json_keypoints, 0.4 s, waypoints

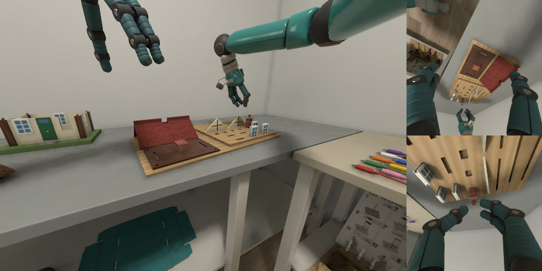R 469 -632 137, -14 -45 -88, 93 -36 4, 20, tips 0 -19 145, 12 18 146, -12 18 146. L 441 -160 238, 4 -25 -97, 99 17 0, 126, tips 0 75 145, 12 -74 147, -12 -74 147. Base. Head -46 18. Camera 160 -67 186, 66 -68 -31, -72 -70 0
{"right": {"points": [486.0, -577.9, 242.3, 450.2, -625.0, 136.0, 487.9, -639.5, 137.4], "thumb": [0.0, -19.5, 145.1], "index": [11.5, 17.9, 146.3], "middle": [-11.5, 18.3, 146.5]}, "left": {"points": [435.5, -129.9, 354.3, 512.9, -147.8, 238.4, 368.8, -172.1, 238.0], "thumb": [0.0, 75.1, 145.4], "index": [11.5, -74.0, 146.6], "middle": [-11.5, -74.0, 146.6]}, "base": [0.0, 0.0, 0.000], "head": [-0.800, 0.314]}

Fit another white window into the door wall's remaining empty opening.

{"right": {"points": [428.0, -572.3, 184.9, 395.2, -638.4, 88.1, 435.0, -647.2, 89.2], "thumb": [0.0, -18.8, 146.1], "index": [11.5, 18.0, 146.2], "middle": [-11.5, 18.7, 146.9]}, "left": {"points": [435.1, -129.4, 354.8, 512.6, -147.2, 238.9, 368.5, -171.5, 238.5]}, "base": [-0.6, -0.2, -0.001]}
